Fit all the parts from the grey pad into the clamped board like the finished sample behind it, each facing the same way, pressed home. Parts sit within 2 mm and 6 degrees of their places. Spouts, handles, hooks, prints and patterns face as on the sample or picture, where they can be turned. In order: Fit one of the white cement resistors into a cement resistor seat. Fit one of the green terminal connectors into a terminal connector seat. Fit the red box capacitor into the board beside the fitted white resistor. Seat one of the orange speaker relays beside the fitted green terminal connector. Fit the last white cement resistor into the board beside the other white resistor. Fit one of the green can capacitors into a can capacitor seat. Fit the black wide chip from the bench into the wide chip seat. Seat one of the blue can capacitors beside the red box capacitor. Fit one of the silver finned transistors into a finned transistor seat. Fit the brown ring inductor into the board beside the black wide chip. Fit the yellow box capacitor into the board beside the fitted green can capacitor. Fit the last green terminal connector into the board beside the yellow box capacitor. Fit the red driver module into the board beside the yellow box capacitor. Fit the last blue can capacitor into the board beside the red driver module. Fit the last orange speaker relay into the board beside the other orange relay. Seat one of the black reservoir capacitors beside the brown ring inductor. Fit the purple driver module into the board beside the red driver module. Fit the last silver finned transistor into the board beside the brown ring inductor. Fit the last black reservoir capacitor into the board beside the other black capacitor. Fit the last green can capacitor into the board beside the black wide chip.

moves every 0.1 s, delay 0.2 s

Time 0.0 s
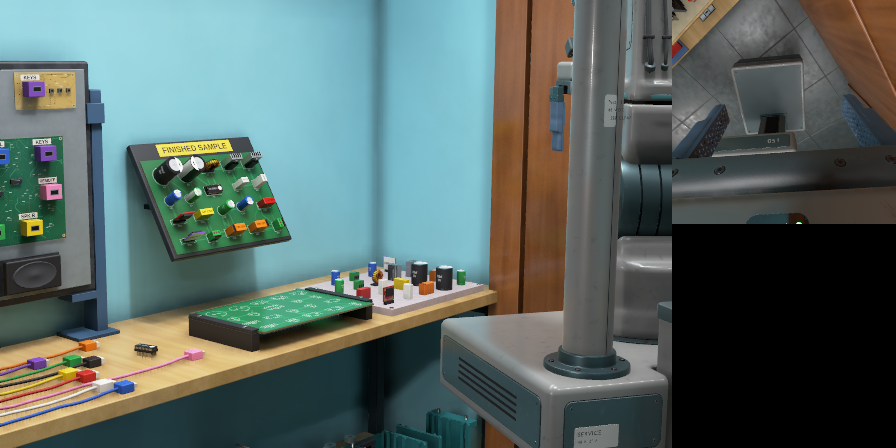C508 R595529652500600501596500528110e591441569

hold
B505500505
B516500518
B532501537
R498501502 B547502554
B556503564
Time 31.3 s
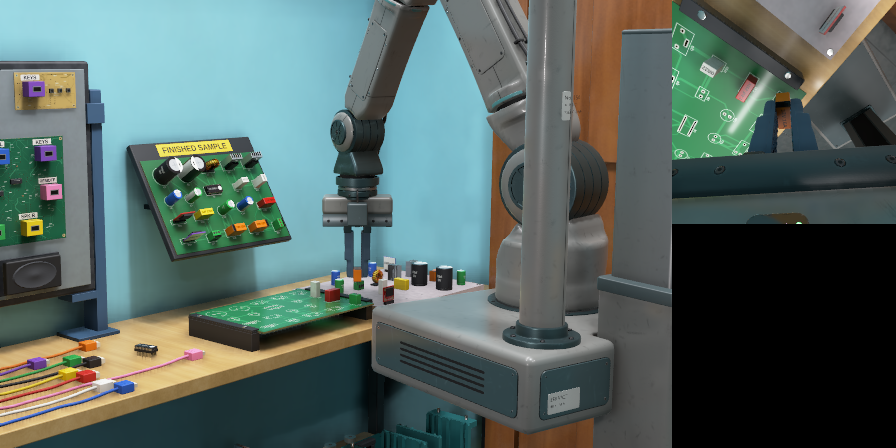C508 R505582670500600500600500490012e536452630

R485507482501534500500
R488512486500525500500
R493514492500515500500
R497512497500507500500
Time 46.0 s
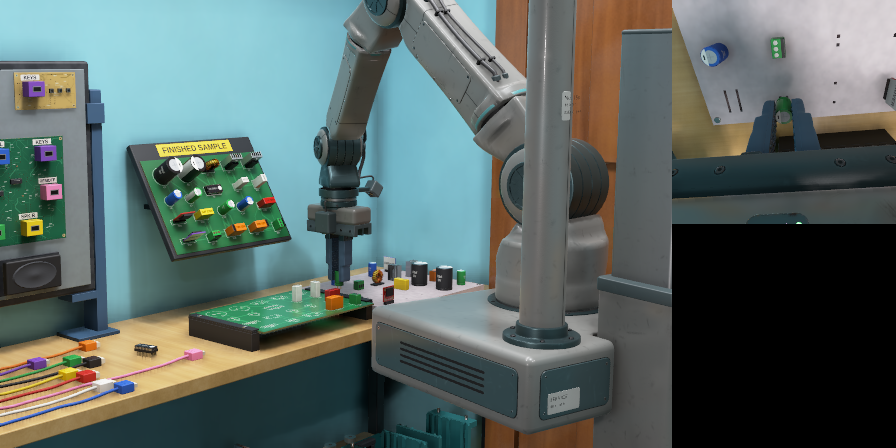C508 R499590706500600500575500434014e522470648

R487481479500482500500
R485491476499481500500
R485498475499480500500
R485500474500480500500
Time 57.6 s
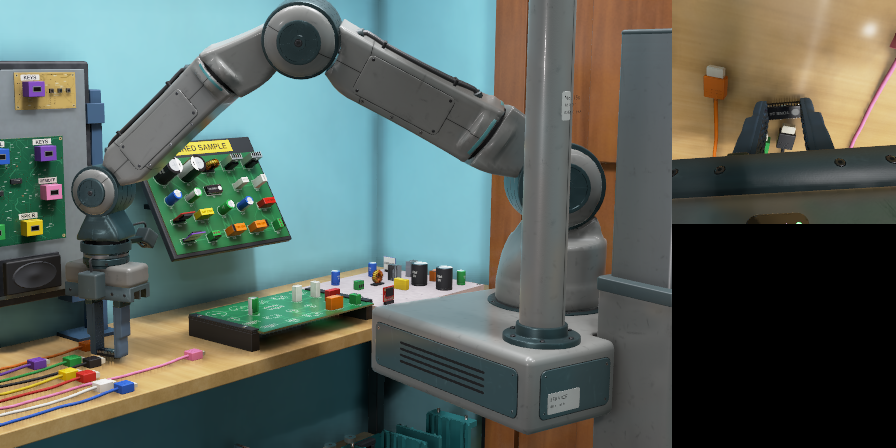C508 R417599612500600500591500458030e487488596

R500494500
R500490500
R500488500
R500491500
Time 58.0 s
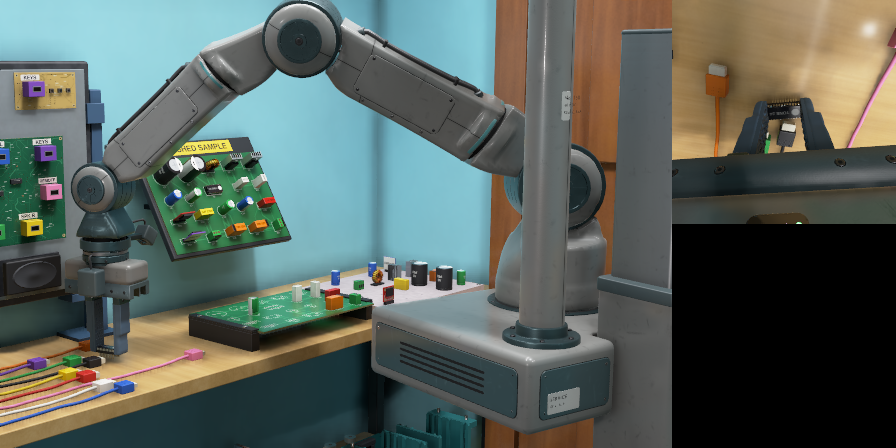C508 R417596612500600500591500458030e487487596

hold
hold
hold
R501493501500499500500
R503485503500497500500
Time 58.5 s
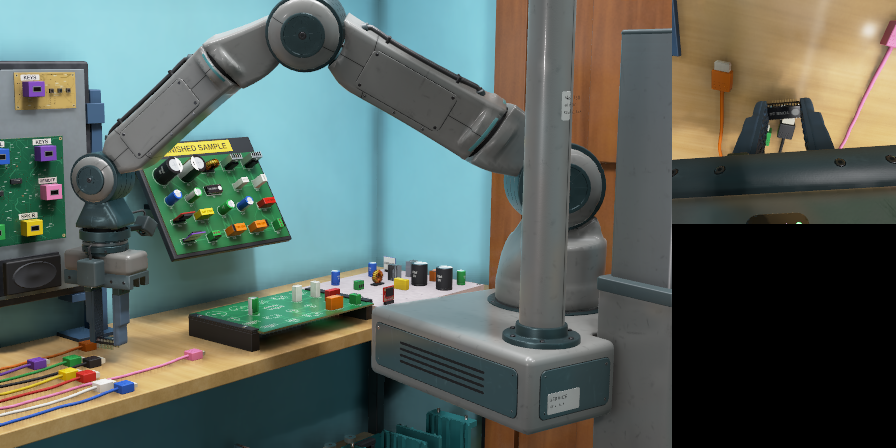C508 R417594612500600500591500458030e488486596

R509475508500491500500
R516469514500486499500
R524467522500482499500
R530471527500481500500
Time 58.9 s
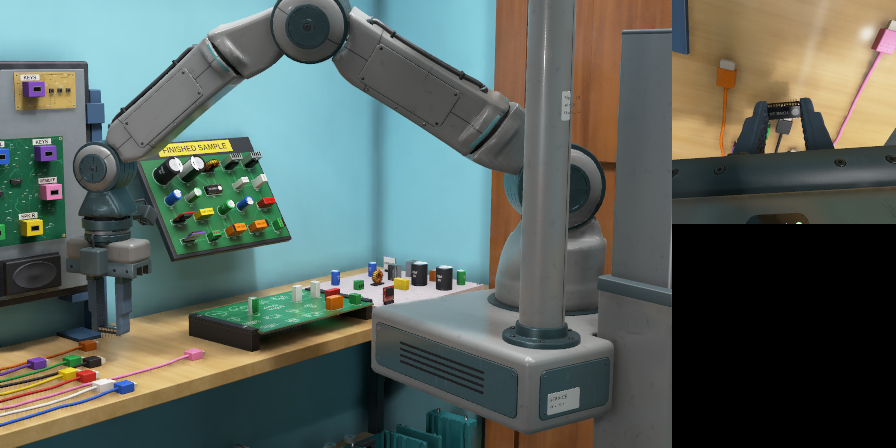C508 R419589613500600500593501463030e491482597

R533481529499480500500
R533491529499480500500
R532498529500481499500
R532500529500481499500
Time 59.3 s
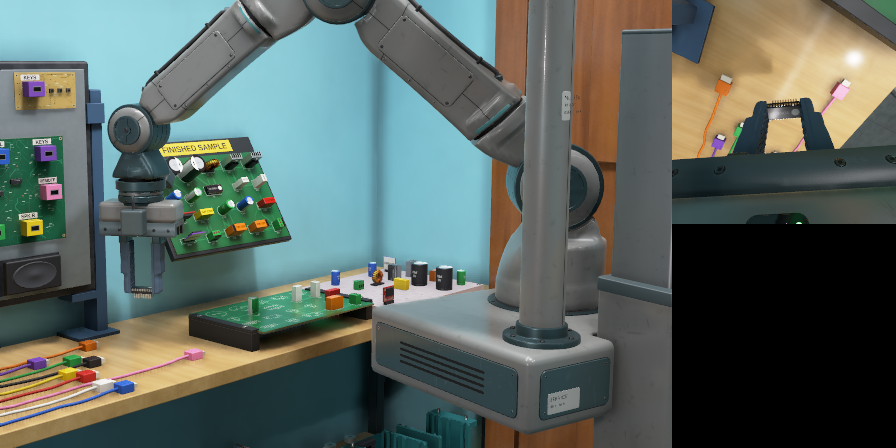C508 R430577624499600500599501489030e500470604

R533500529500480499500
R533499530500480500500
R533499529500481500500
R533500529500481500500
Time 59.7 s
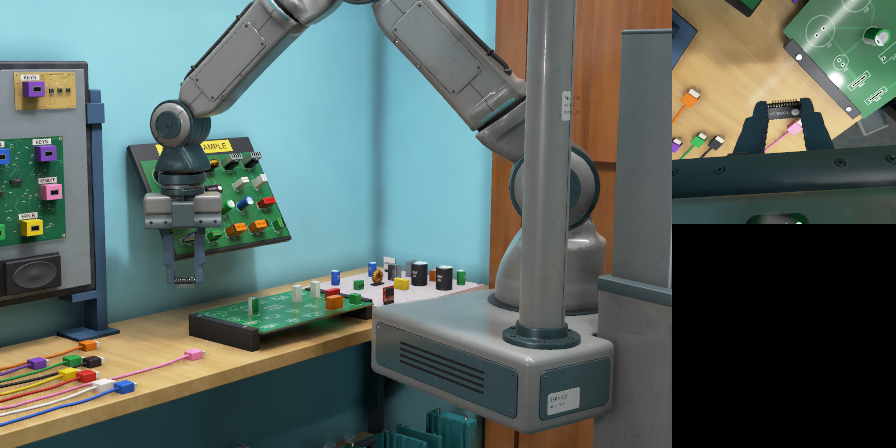C508 R445577637500600500598500521030e510463614

R533501529499480500500
R533502529499480500500
R532508529500480500500
R531515528500481499500
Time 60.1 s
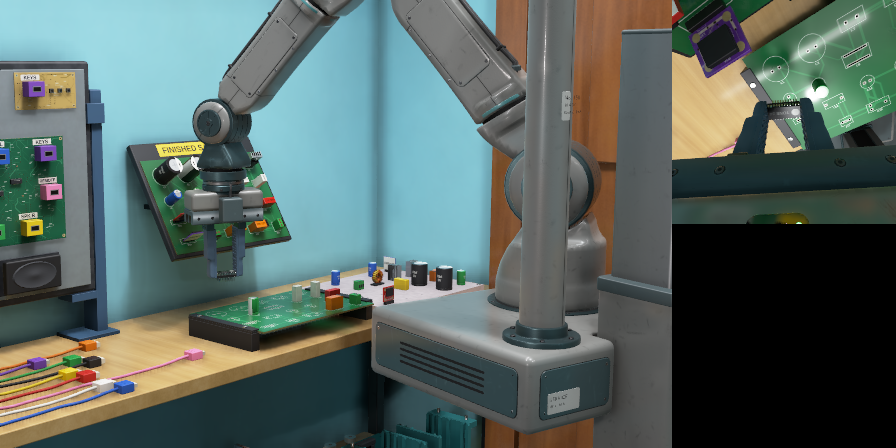C508 R458577649500600500588500547030e518459622

R527521523500481499500
R521524518500483500500
R513521511500488501500
R506516506
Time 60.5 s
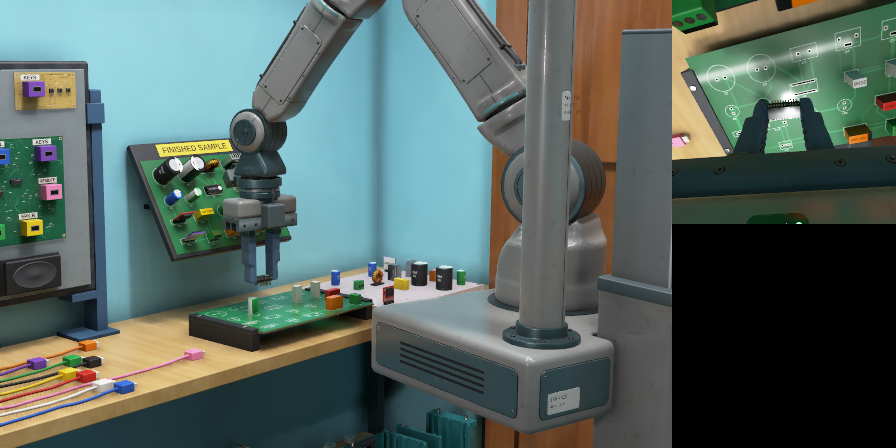C508 R469583659500600500575500567030e520460628

R502508502500498500500
hold
hold
hold
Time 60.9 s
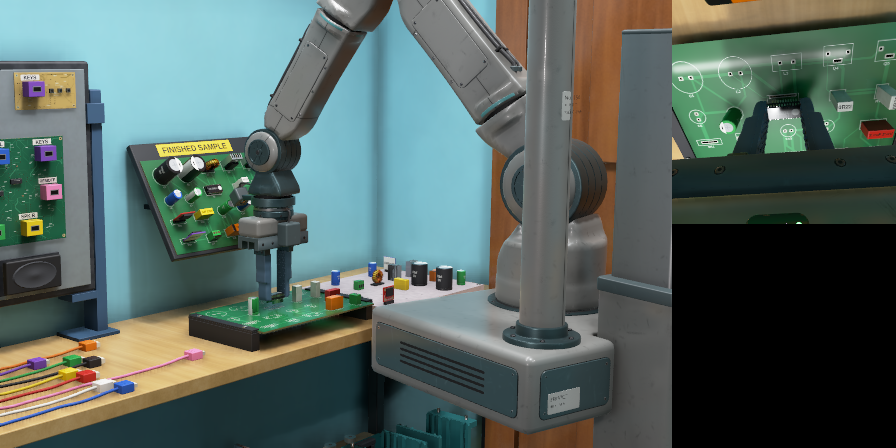C508 R473589662500600500567500575030e519463633

R499501500
R499503500
R499505500
R500506500
R500508500
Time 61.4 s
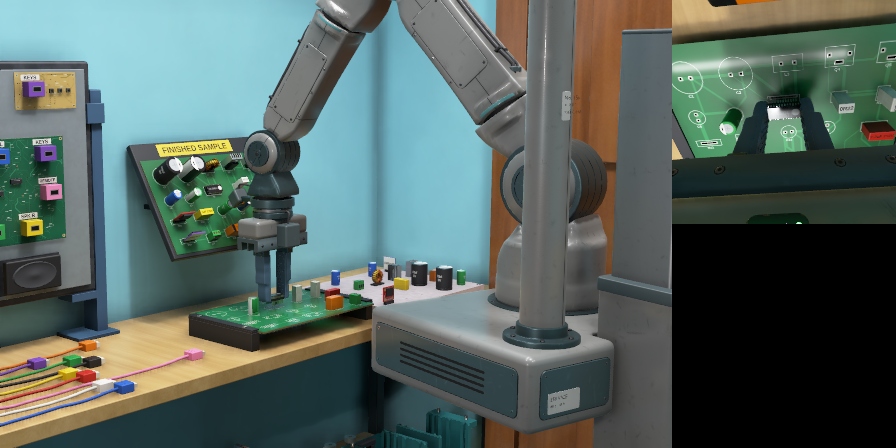C508 R472590662500600500566500575030e519463633

R501510500
R501511500
R501513500
hold
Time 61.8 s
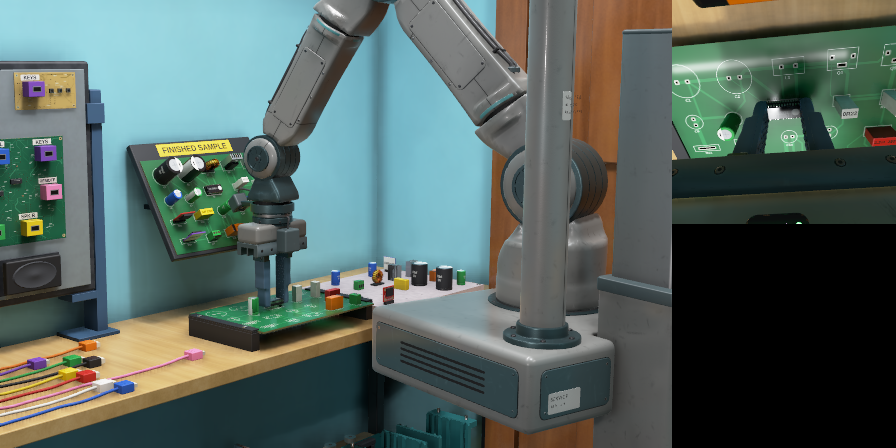C508 R472592662499600500566500575030e518464634

hold
R501506500
R501502500
R501499500
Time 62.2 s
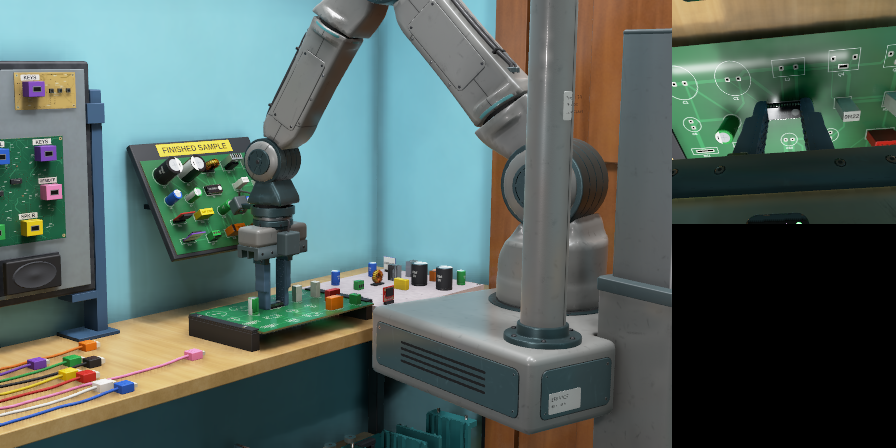C508 R472593662499600500566500575030e517465634

R501497500
hold
hold
R501502500
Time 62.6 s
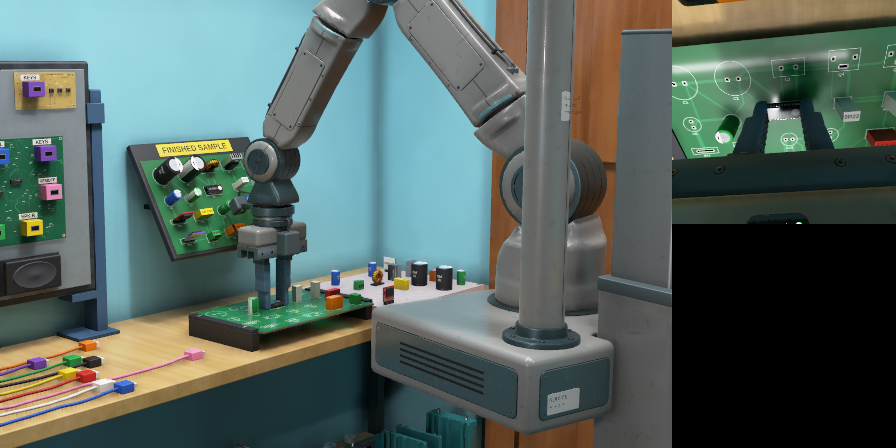C508 R472593662500600500566500575030e518464634

R501506500
R501507500
hold
R501504500
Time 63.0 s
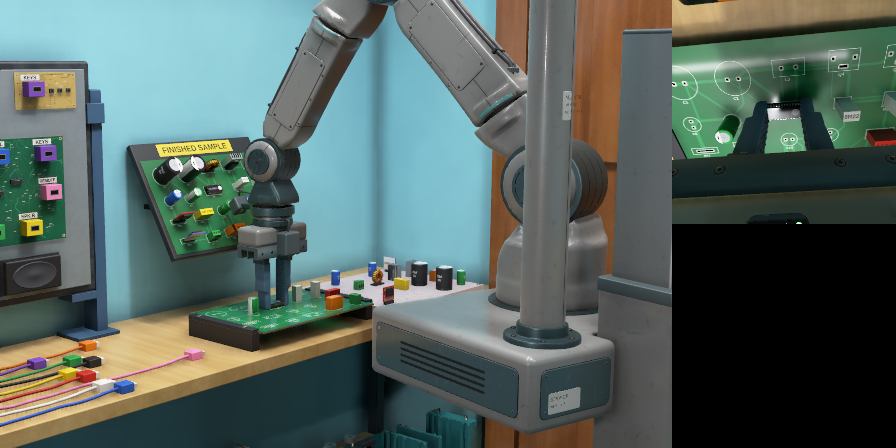C508 R472593662499600500566500575030e517465634

R501500500500500499510
R501500500500500499507
R500499500
hold
R500498500
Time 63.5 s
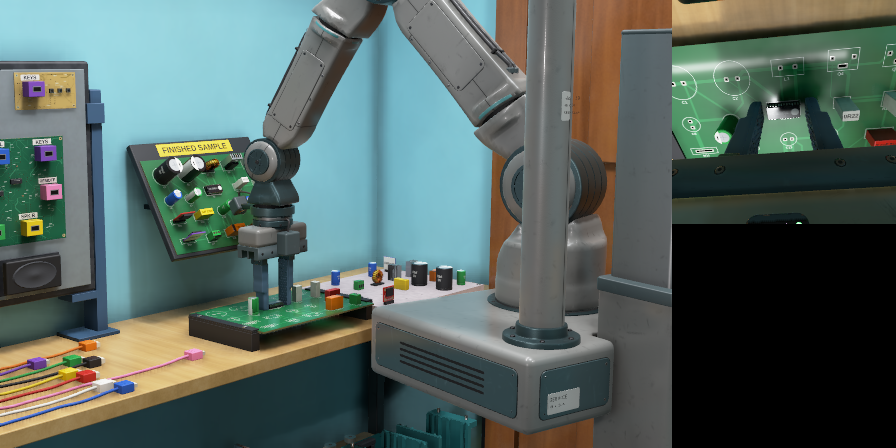C508 R472593662500600500566500575037e518464634

R500493500
R500485500
R501476502500498500500
R503472506500496500500
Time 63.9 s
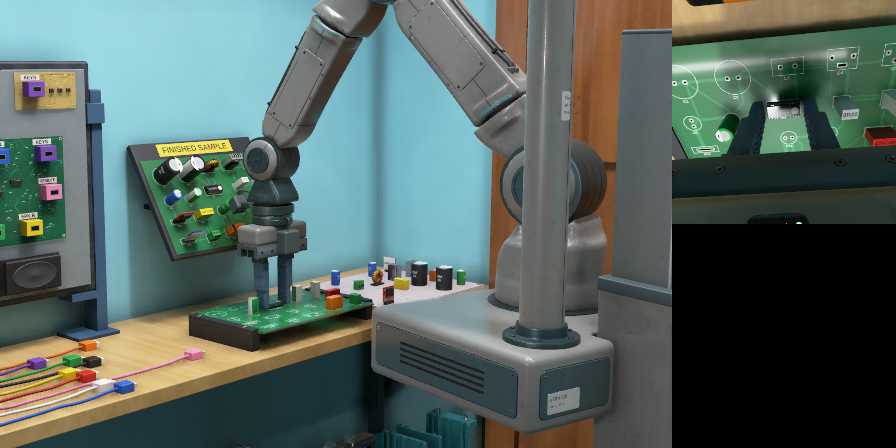C508 R472592662500600500566500575037e518464633

R507475514500490500500
R512481523499485500500
R516490531499481500500
R519497536500480500500
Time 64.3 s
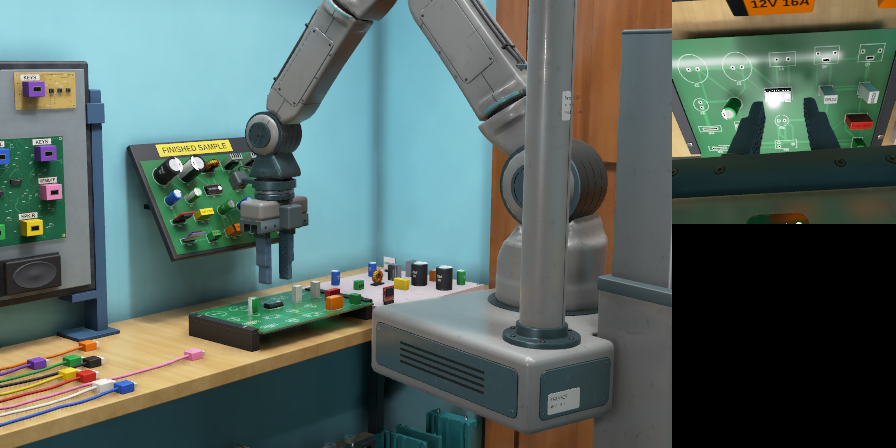C508 R474581666500600500559500581037e526459633

R520500539500480500500
R520500539500481500490
R520500539500481500500
R520501539500480500500
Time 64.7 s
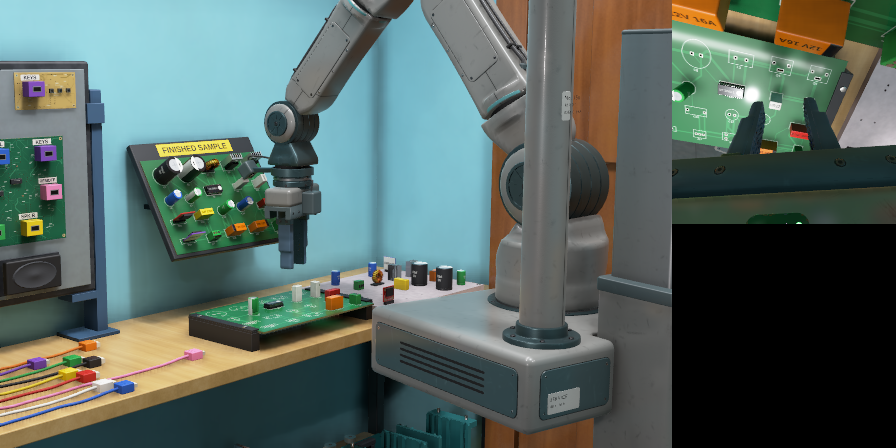C508 R482579681500600500534500594037e532460642

R520500539500480500500
R520500539500481501500
R520500539500481501500
R519500539500480500500
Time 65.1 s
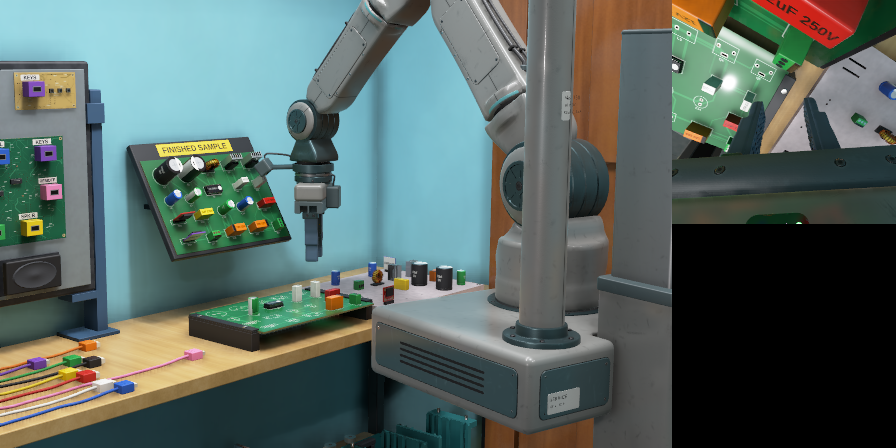C508 R490579697500600500507500600027e538463651

R520501539500480500500
R519500539500480500500
R520500539500481500500
R519500539500481500500
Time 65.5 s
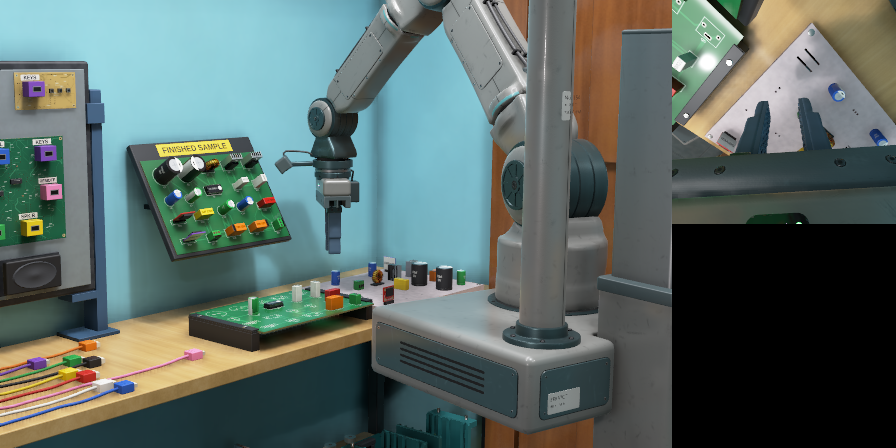C508 R497579711500600500482500598027e542467658

R520501539500481500500
R520501539500480501500
R520505538500480501500
R519510537501481500500
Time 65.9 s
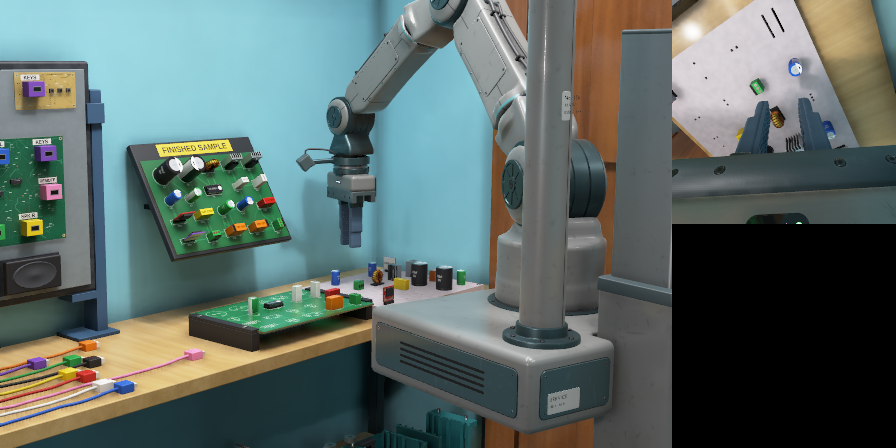C508 R506579729500600499453501588027e550476669

R516517532501482500500
R512520524500483500500
R507519514500488500500
R503515507501494500500
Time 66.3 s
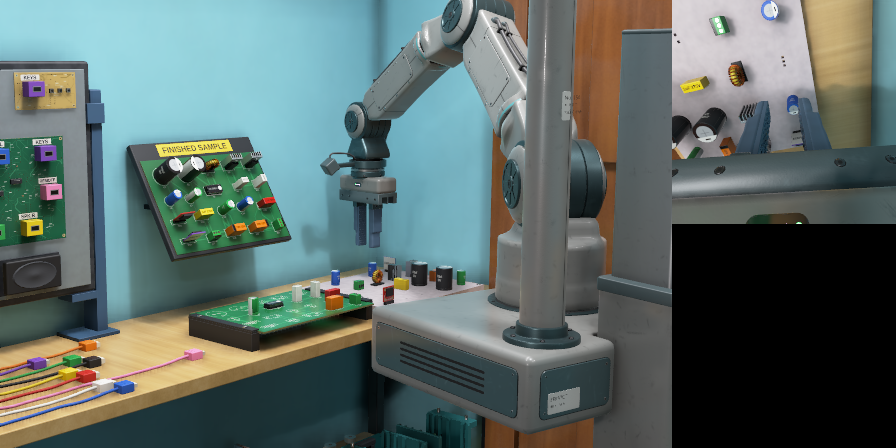C508 R513584743500600500431500573027e554486678

R500508502
hold
hold
hold
